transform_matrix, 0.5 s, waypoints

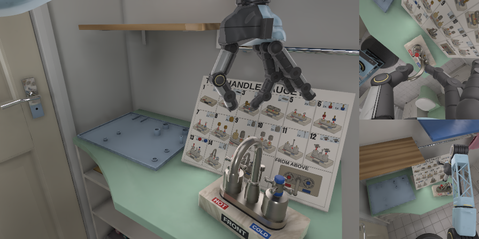R 676 -234 1102, -3 -4 -100, 73 -69 1, 28, tips 0 -27 175, 30 124 157, 0 25 178, -30 123 158. Camera 249 -393 1250, 72 56 -40, 61 -79 -1
matrix: 0.687 0.726 -0.028 0.676 0.725 -0.687 -0.037 -0.234 -0.046 0.005 -0.999 1.102; gripper: 0.028; thumb: 0.000 -0.027 0.175; index: 0.030 0.124 0.157; middle: 0.000 0.025 0.178; ring: -0.030 0.123 0.158

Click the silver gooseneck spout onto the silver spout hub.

matrix: 0.690 0.724 0.001 0.675 0.724 -0.690 0.002 -0.232 0.002 0.000 -1.000 1.118; gripper: 0.029; index: 0.030 0.124 0.158; ring: -0.030 0.125 0.157
